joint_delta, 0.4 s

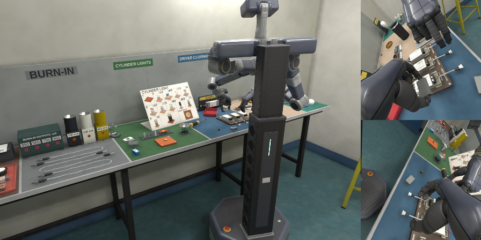R joints 66 27 -86 108 63 -94 -66, 322 -89 116, 0 0 -100, -21 98 0, 57, tips 15 11 124, 24 83 125, 6 83 126, -10 40 66, -21 39 60. L joints -63 80 122 109 -37 -85 -127, 382 57 110, -1 -1 -100, -43 90 0, 24, tips 15 -20 124, 15 -73 125, 6 -45 62, -10 -43 56, -22 -42 51. Torso joints 663. Base. Camera -1352 673 733, 92 -15 -36, -17 -98 -3

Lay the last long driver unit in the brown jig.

R681505338577495509516501t500500500i500500500m500500500r500500499l500500499 L477471543405520564501485t501483497i502517496m500500500r500501500l500500500 B500500500
